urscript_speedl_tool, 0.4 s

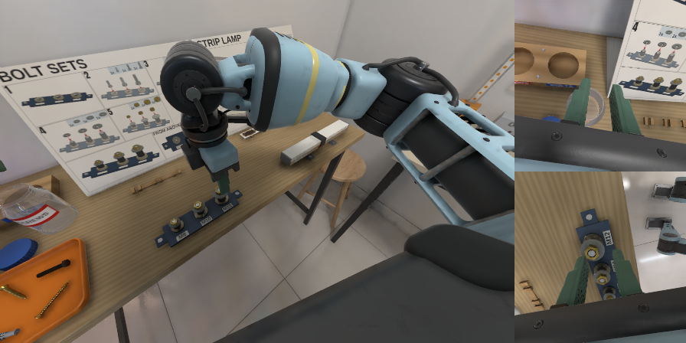R -80 291 231, 0 100 0, 58 0 -82, 31. L -457 208 190, -37 66 65, 87 -1 50, 25. Base. Head -20 48. Camera 1182, 0 74 67, 100 0 0

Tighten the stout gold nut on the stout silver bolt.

speedl(in_tool([0.022, 0.090, -0.154, 0.00, 0.00, 0.00]), a=5) # right
rq_move(183) # right
speedl(in_tool([0.000, 0.000, 0.000, 0.00, 0.00, 0.00]), a=5) # left
rq_move(197) # left
set_base([0.000, 0.000, 0.000])
set_head([0.00, 0.00])
